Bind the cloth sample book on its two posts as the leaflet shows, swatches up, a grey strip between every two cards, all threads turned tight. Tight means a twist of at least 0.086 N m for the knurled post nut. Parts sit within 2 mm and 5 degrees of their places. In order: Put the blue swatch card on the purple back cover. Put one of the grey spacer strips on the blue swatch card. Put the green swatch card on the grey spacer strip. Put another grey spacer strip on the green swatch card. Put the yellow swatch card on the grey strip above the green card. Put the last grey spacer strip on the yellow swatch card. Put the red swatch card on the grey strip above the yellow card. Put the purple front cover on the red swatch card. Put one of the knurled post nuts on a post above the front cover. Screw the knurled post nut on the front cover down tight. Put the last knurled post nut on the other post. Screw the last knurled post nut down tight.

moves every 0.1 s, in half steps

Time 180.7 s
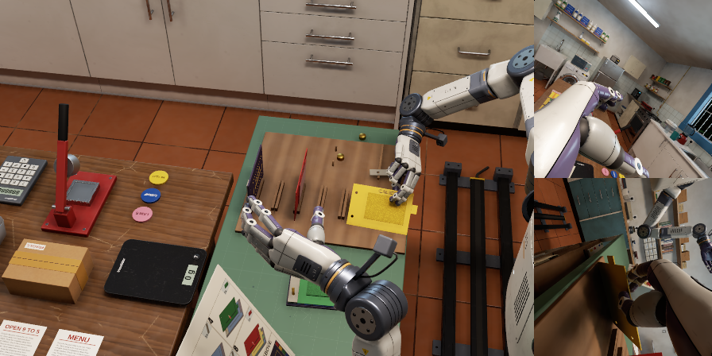C545 R563815546442572461522468408015t520561614i521594626m504589625r490540566l479539559e636735558 L497707434480511598593534515096t515512623i521394624m504394625r487393622l472396602e536787357

R505532520
R505528523504500500500i500499500
R505524527t500502498i500497500
R505516532t499503497i502495500
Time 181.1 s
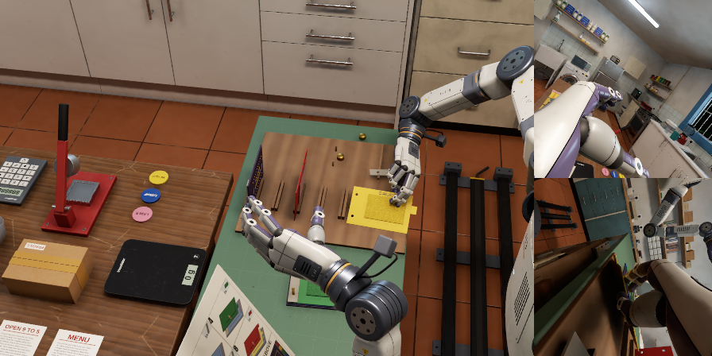C545 R564820550442573463522470407018t521559615i519596625m504589625r490540566l479539559e631736558 L497707434480510598593534515096t515512623i521394624m504394625r487393622l472396602e536787357

R505504532t497504496i503493501
R507490531t496505496i505490501
R506472525504500500500t495506495i505489502
R504452519
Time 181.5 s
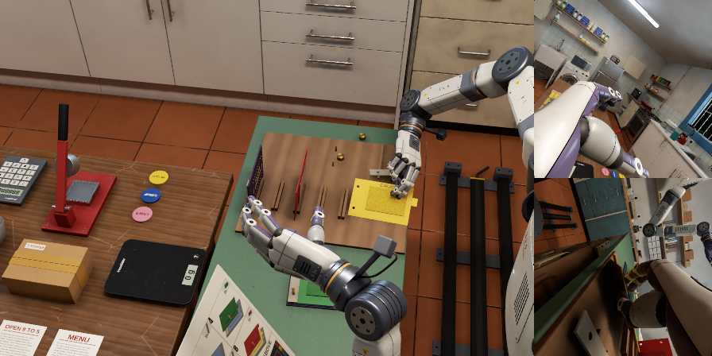C545 R565818556443573463522470407017t520560614i521594625m504589625r490540566l479539559e630736559 L497707434480511598593534515096t515512623i521394624m504394625r487393622l472396602e536787357

R504442514
R502442511
R500452507t505499503i496503499
R499466503t510497505i495509498
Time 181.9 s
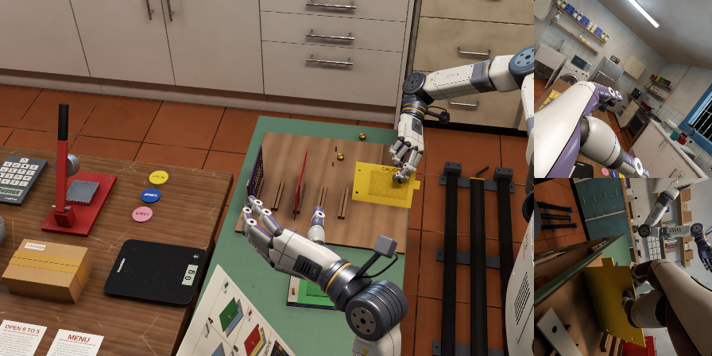C545 R566808559443574464522472407009t516564611i524587626m504589625r490540566l479539559e638734558 L497707434481510598593534515096t515512623i521394624m504394625r487393622l472396602e536787357

R501482502t507496505i495509499
R500492500t500499500i499502500
Ri501498501
Rt496501498i502497500
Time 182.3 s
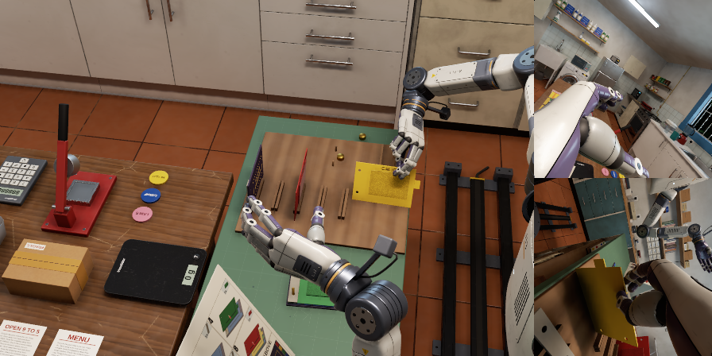C545 R566804559443574464522472407017t523561615i519596625m504589625r490540566l479539559e639734557 L497707434480510598593534515096t515512623i521394624m504394625r487393622l472396602e536787357

hold
Ri500498501m500508500
Ri501512498m500513500
Ri502512497m501513499
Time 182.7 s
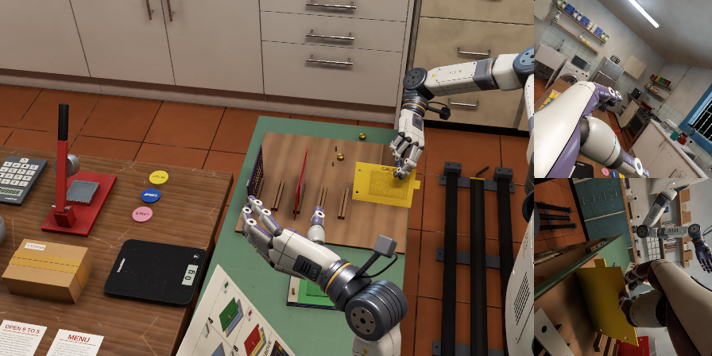C545 R566804559443574464522472407019t520561614i521595626m504596626r490540566l479539559e639734557 L497707434480510598593534515096t515512623i521394624m504394625r487393622l472396602e536787357

Ri502512497m501513498
Ri502512496m500513498
Ri501512495m500513497
Ri501512495m500513496
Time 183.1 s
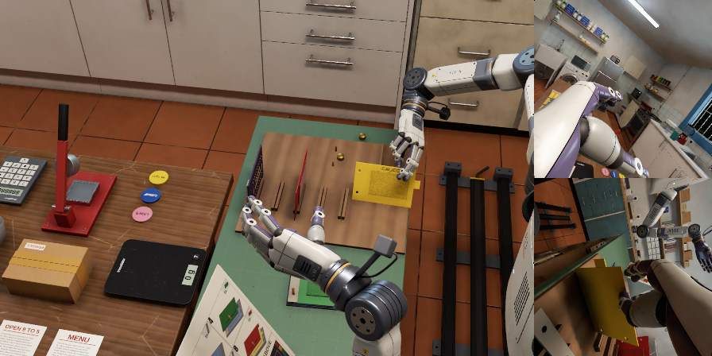C545 R566805559443574464522472407034t520561614i523610622m504611624r490540566l479539559e639734557 L497707434480511598593534515096t515512623i521394624m504394625r487393622l472396602e536787357

Ri501512494m500513496
Ri501511494m500512495
Ri501510494m500511495
Ri501508494m500509496
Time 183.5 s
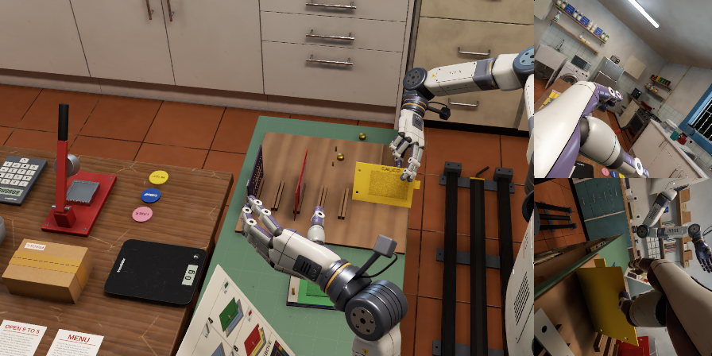C545 R566805559443574464522472407051t520561614i524627613m504628618r490540566l479539559e639734557 L497707434480510598593534515096t515512623i521394624m504394625r487393622l472396602e536787357

Ri501506495
Ri501505496m500505498
Ri501507494m500504498
R501500502m500504498
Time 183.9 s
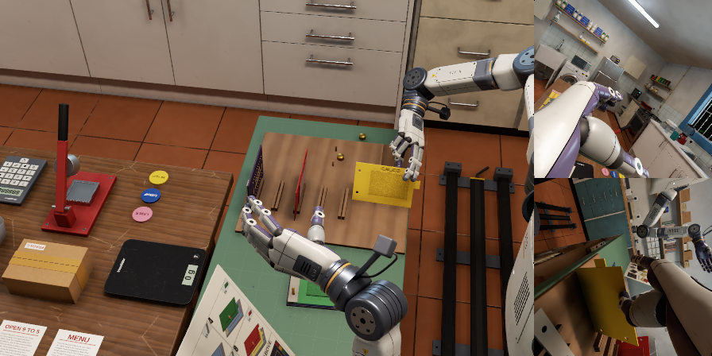C545 R566805559443574464522472407059t520561614i525635607m504636615r490540566l479539559e639734557 L497707434480511598593534515096t515512623i521394624m504394625r487393622l472396602e536787357

R500502504i500503497m500504499
R501506509i500503497m500503499
R501510513m500503498
R503514517m500504497
